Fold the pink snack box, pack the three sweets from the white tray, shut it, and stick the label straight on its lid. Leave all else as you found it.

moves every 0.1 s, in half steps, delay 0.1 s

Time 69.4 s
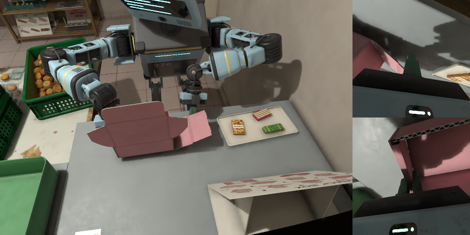C550 R436691377507596474599497515009e373637440 L512693407495580440597518516000e589629449

R498512502 L486448495501502506520
L482440494503502514500
L479442492506502523540e519488516
L477450486509504527534e523498514
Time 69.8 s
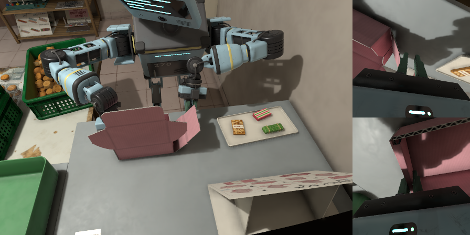C550 R436692377506596474599498514009e373637440 L509682406486581443595527515032e591626451

L476460478511506531500e523512510
L473470467511506529500
L472474457509506527500
L467480452508504521500
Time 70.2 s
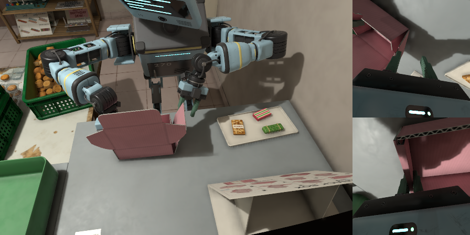C550 R436692378508597475599496514011e373638440 L503675400467581451589544514051e594630451

L463486452505502515500
L454494453
L454506459502500504500
L455518465e456508476
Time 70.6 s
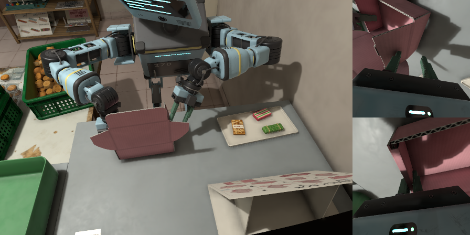C550 R436693377505596474599499515009e373637440 L494673390462580454586549514052e586632446

L457530470e458510478
L464544478e466518481
L471548487e474524483
L484534494e487518491
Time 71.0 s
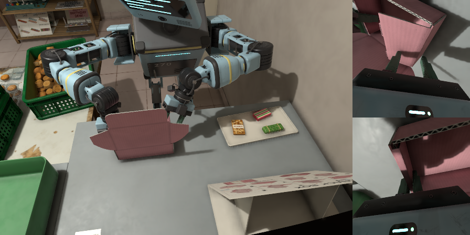C550 R436693377504596473599500515009e373637440 L486681385461580454585550514052e578636442

Le496504498
L498508500
hold
hold
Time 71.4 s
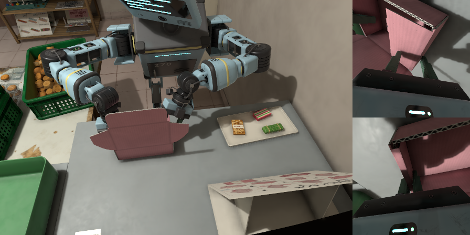C550 R436693377504596473599500515009e373637440 L486682385461580454586550514052e578636441

hold
L498516498501502486500
L498528496505504472500
L498530498505502466500
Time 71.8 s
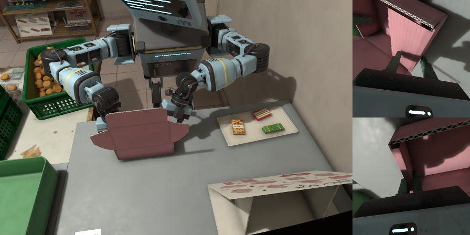C550 R436693377504596472599500515009e373637440 L486685385469584455590541514052e573635440

L502528498505502466500
L504522500506502464500
L508520501506500464500e442480496
L508516501504500464500
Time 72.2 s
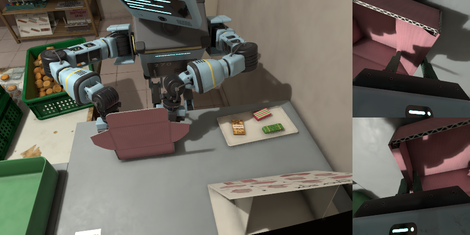C550 R436693377505596473599500516009e373637440 L486689385491591459598516514052e561632439

L508516499504500464500
L508514497504500464500
L508512497502500464500
L508510497501500466500
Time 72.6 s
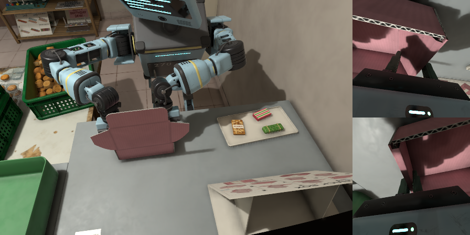C550 R436693377505596473599500516009e373637440 L488692384515591461598489514052e548630438

L506508499501500470460
L506508499497500486460
L504506498495500506460
L502508498496500516490
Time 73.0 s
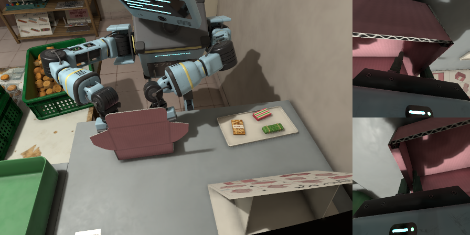C550 R435693377504596472599500515009e373637440 L490693384524588459597480514024e545630439

L498512500496500516490e524500498
L498512498495500514490e522498500
L500506498494500516471
L498508500496500516500
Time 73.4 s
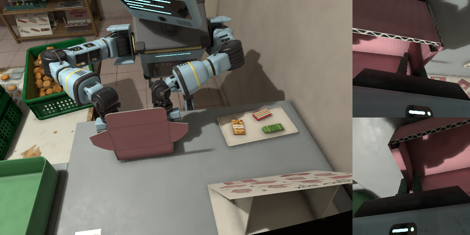C550 R435693377504596472599500515009e373637440 L490694383513589456599493515012e552630438

L498510500497500514500
L500508500497500506500
hold
L498508500
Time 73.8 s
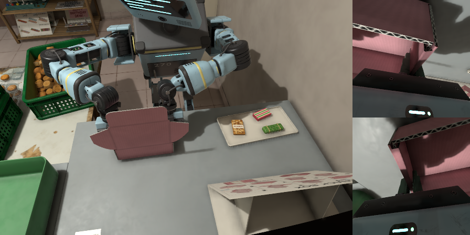C550 R435692377504596472599500515009e373637440 L490694383506589454599501515009e556631438

hold
hold
L500520500500500500508
L500530500
L500538500502500500508
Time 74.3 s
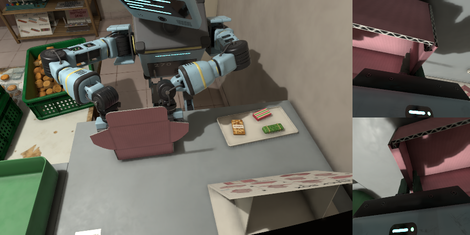C550 R436692377504596471599500515009e373637440 L490695384507588454599500515010e556632438

L500538498502500500500
hold
L500524496
hold
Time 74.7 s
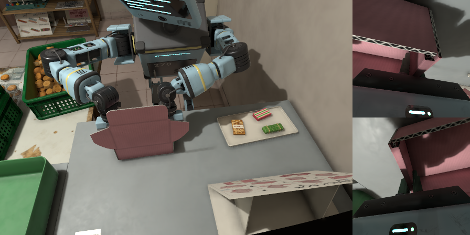C550 R436692377504596471599501515009e373637440 L490698384506589455599501515010e556633438

L500524496498500498516
hold
hold
hold
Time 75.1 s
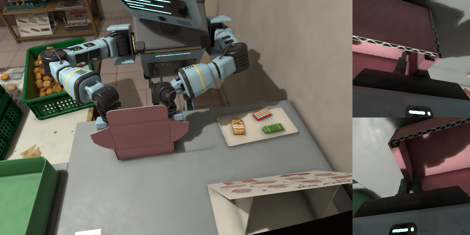C550 R436692377504596471599500515009e373637440 L490698384506590456599500515026e556633438

hold
hold
L503520494498500500517
L502506500506500501500
L502490504518498502500e496494502
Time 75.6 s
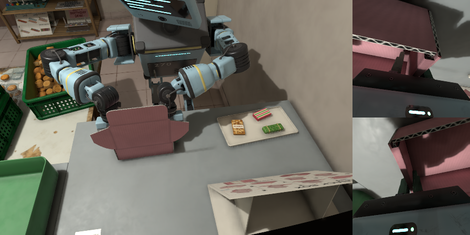C550 R436693377504596471599500515009e373637440 L490698385506591459599500515043e556634438

L499474510524500502500
L497464514522500504500
L497476510514500503500
hold
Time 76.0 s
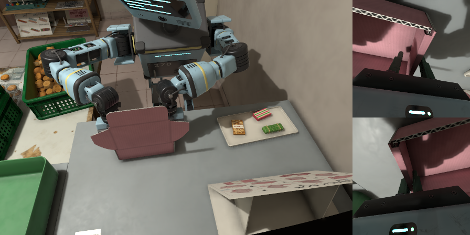C550 R436692378505596474599499516009e373637440 L490693387504597474599500515043e555632438

hold
hold
hold
R500500500500500500531 L500462500
R500494500 L500426498
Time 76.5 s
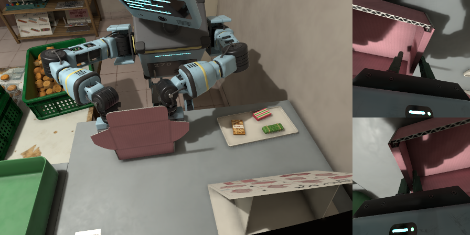C550 R436693377505596474599499516009e373637440 L490692387504597474599500515043e555631438

R500462500 L500408500
R500428500 L500418500e490458515
R500410500 L500448500e493470511
R500416500 Le496490504
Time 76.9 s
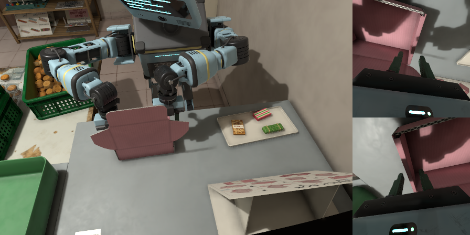C550 R436679378505596473599499516040e374632441 L490673387504596474599500515043e554624441

R500450500
R500484500
hold
hold
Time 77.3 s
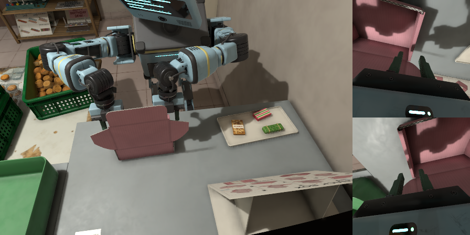C550 R436673378505596474599499516040e375630441 L490673387504596474599500515043e553624441

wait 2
R500502498 L500500500
hold
R498502500
hold
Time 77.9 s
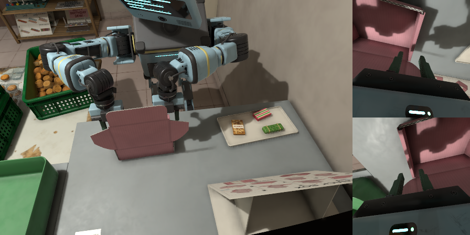C550 R436673377505596474599499516040e375630441 L490673387504596474599500515043e554623441

hold
hold
R502494500e498510496 L500494500e501514492
R502480500e499530486 L500480500e504534484
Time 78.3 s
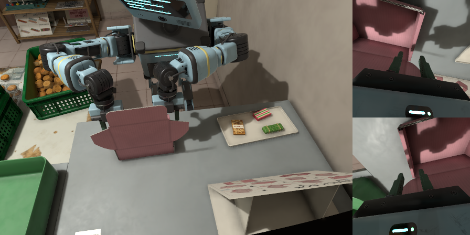C550 R436672378505596474599499516040e375631441 L490673387504596474599500515043e554625440

R500464500498500500500e502538480 L500464500e500540482
R500454500e508532481 L500454500498500498500e491532485
R500448500e516520481 L500448500e485520490
R500454500e520516484 L500454500500500500500e482516494
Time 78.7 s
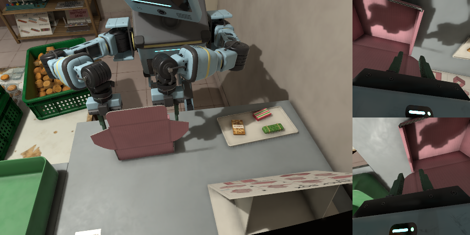C550 R436662378505596473599499516040e376637437 L490662387504596473599500515043e552631437

R502466498e521518486 L500466500e480522496
R502484498502500500500e519524488 L500486500e478530498
R500498500e515524491 L500498498e484526498
Re506516497 Le494518499
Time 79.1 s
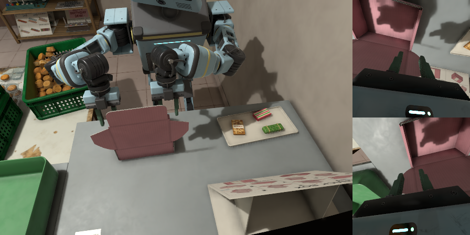C550 R436658377505596474599499516040e380642435 L490658387504596474599500515043e549636437

hold
L500496500500500500500
hold
B500498501
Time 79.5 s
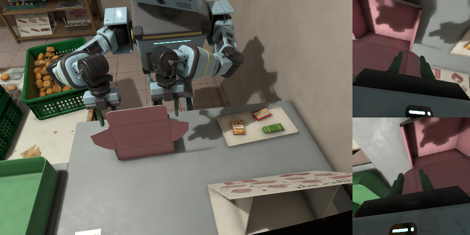C550 R436658378505596473599499516040e380643434 L490658387504596474599500515043e548637437

B499494502
B499488503
B499481505
L496500500 B499476506
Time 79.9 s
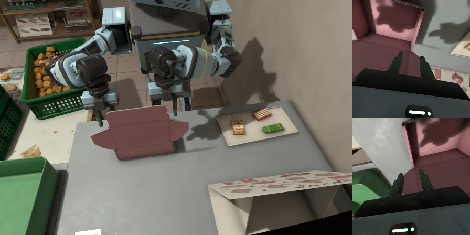C550 R432658377505596473599499517040e376643433 L486658386504596474599500516043e544637437

B498472507
B498468508
B498466510
B498465510
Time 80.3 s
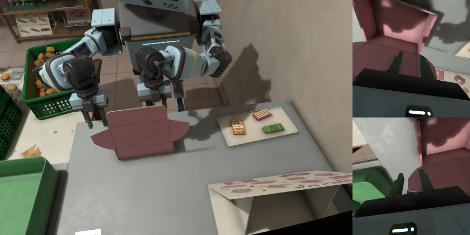C550 R423658375506596474598499519040e365643429 L476658386505596474598500518043e533637438

R500500498 B498466509
B499468508
B499471508
B499475507
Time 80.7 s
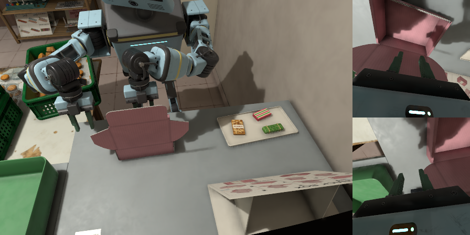C550 R413658371507596474598499522040e354643425 L466658384505596474598500521043e521637438

B499480505
B499486504
B499493502
hold
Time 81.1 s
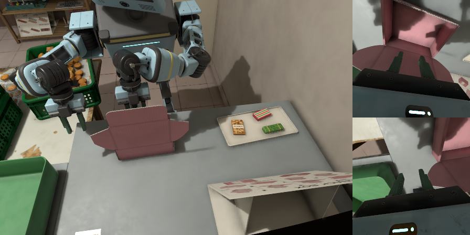C550 R408658370507596474597499523040e349643423 L461658383506596474597500522043e516637438

hold
hold
hold
hold
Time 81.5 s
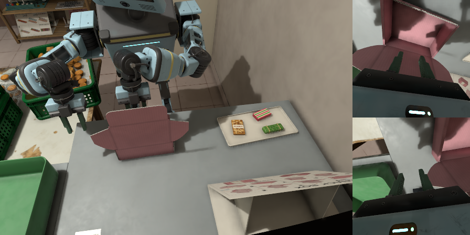C550 R408658370507596474597499523040e349643423 L461658383506596474597500522043e516637438

R463500492e470484517 L543506512500512500500e560496506
R431500485e451482529 L586514523500524500500e619486518
R447498489 L604516528500528500500e632480529
L602516530500530500500e619496536
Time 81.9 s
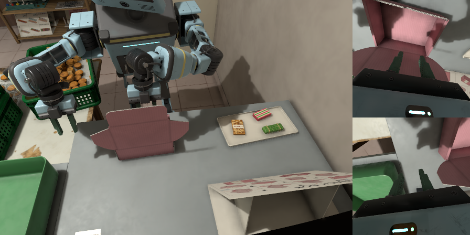C550 R399658368507596474597499523040e342640427 L475661387502596473600500508043e535635441

L602516530500530500500e609518541
L600520528502528500522e598524546
L600516528502528500500
L598514528500530500500
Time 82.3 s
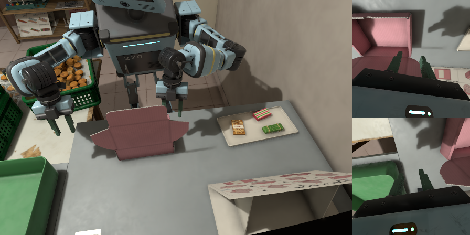C550 R398658368507596474597499523040e342640427 L498664393496596473599500486061e558639451

L600516528500530500500
L602516528500528500500
L598516530500528500500
L598516530500528498500
